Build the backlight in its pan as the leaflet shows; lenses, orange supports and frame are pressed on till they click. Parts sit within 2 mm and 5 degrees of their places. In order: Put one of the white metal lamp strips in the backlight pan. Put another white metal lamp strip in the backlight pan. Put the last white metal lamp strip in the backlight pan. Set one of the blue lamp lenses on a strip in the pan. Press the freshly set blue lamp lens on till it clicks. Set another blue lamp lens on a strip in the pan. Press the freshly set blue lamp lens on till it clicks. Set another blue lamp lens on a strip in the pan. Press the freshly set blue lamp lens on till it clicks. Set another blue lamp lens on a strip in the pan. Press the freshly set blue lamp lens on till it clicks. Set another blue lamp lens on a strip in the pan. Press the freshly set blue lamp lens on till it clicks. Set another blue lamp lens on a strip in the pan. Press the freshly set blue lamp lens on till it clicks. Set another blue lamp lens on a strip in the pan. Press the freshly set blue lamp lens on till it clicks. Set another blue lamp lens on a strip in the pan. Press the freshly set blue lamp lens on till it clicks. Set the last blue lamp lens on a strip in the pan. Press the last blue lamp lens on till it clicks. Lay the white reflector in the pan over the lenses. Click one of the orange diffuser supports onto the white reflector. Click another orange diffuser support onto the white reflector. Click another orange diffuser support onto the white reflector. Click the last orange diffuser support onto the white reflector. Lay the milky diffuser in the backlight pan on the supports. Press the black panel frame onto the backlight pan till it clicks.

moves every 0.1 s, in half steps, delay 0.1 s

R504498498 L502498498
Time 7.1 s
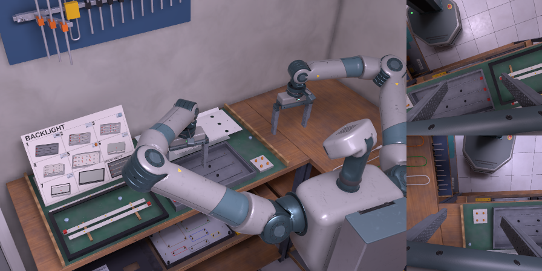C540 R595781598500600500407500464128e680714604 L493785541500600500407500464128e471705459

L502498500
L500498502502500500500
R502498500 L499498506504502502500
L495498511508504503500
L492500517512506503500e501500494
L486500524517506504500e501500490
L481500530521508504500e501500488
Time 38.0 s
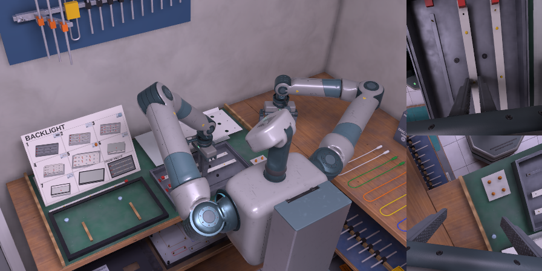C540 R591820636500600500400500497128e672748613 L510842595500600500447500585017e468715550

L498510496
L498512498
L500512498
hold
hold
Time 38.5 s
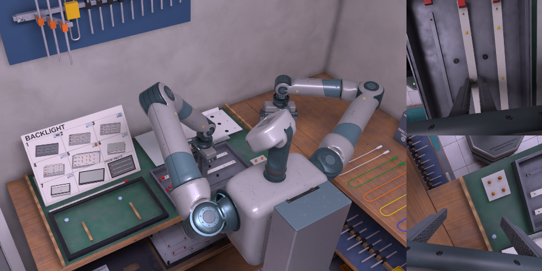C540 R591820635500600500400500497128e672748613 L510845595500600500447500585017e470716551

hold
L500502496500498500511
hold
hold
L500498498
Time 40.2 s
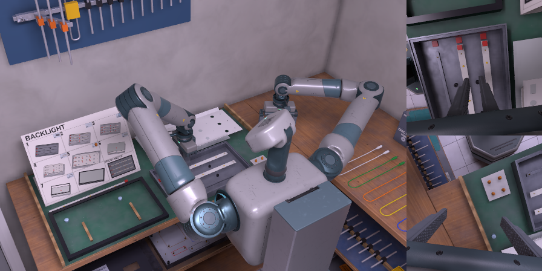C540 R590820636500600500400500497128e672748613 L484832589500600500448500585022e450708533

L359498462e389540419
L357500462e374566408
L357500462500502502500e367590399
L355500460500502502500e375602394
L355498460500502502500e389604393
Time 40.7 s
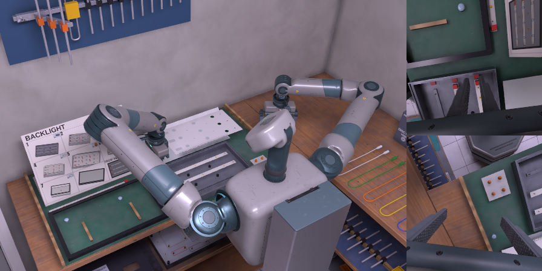C540 R590820635500600500400500497128e673748613 L457832582500600500449500586022e426720515

L355498460e414584402
L357498460500502502500e430576409
L357498462e445566417
L357500462e456556424
L355500462500502500500e467542435
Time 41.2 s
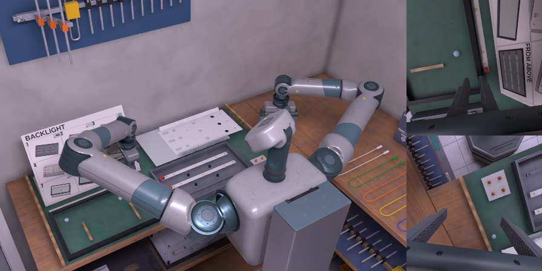C540 R591820635500600500400500497128e673748613 L426831574500600500451500587022e411735496

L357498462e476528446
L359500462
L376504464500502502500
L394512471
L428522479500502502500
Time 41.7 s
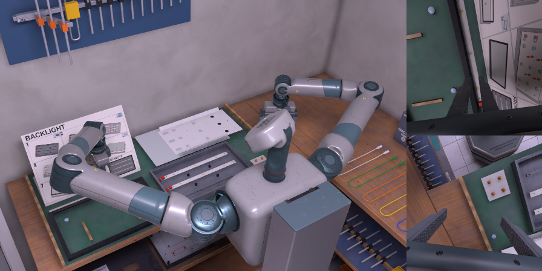C540 R590820635500600500400500497128e673748613 L402833568501600500452500588022e407740486

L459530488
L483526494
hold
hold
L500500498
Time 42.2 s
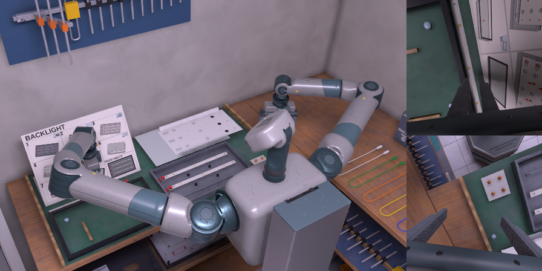C540 R590820635500600500400500497128e673748613 L398837567500600500452500588022e406743486

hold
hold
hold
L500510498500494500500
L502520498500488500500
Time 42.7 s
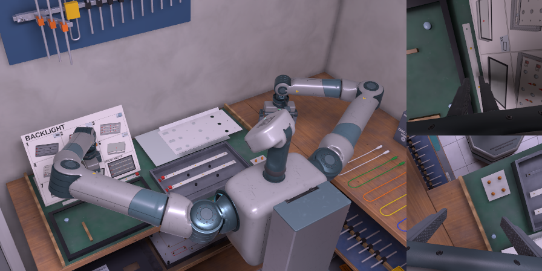C540 R590820635500600500400500497128e673748613 L398837567500600500452500588022e406743486

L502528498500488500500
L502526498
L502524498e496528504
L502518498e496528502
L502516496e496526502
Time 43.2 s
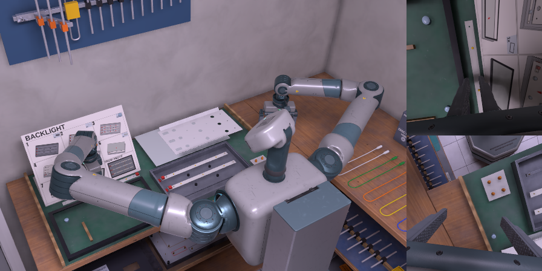C540 R590820635500600500400500497128e673748613 L398842567500600500447500585022e406747486

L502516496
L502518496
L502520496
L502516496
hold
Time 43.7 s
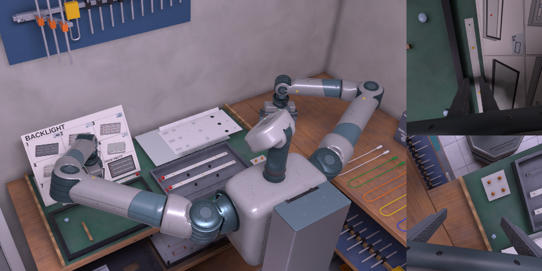C540 R590820635500600500400500497128e673748613 L398846567500600500447500585022e405750486

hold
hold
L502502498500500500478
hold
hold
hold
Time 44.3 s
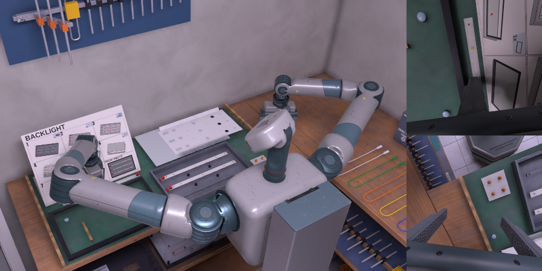C540 R590820635500600500400500497128e673748613 L398846567500600501447499585000e405750486

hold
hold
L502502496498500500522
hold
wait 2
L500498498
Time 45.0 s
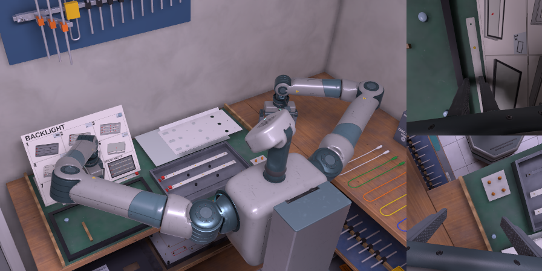C540 R590820635500600500400500497128e672748613 L398846566499600500447500585022e405750486

L500490498
L500482498
L500476498
L502476498
hold
hold
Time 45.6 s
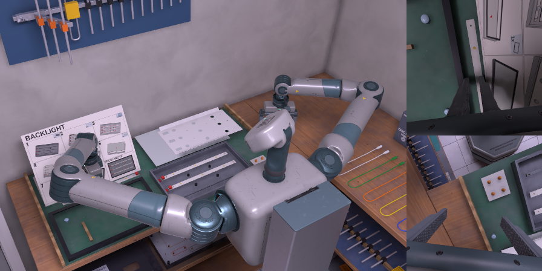C540 R590820635500600500400500497128e673748613 L398843566499600500447500585022e405748485

hold
hold
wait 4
L505500506502498500478
L507504509
L507510511
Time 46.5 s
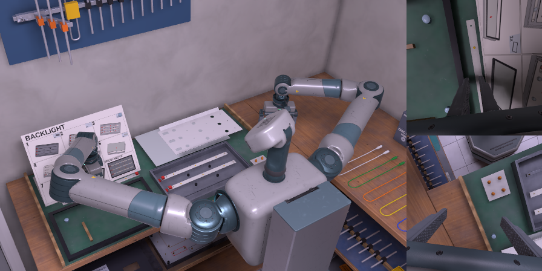C540 R590820635500600500400500497128e673748613 L399843567500600500447500585000e406748486

L505514510
L505518506
L502518502
L505512493
L509506487500500500500
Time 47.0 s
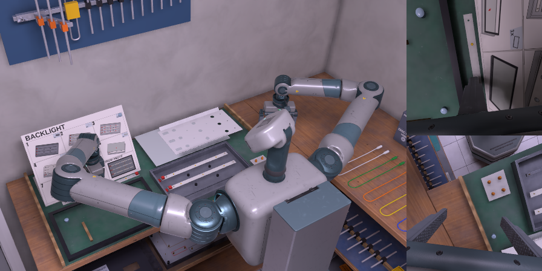C540 R590820635500600500400500497128e673748613 L399846568500600500446499584000e406750488

L512502483
L512502481
L508502483
L505500487
L501492494
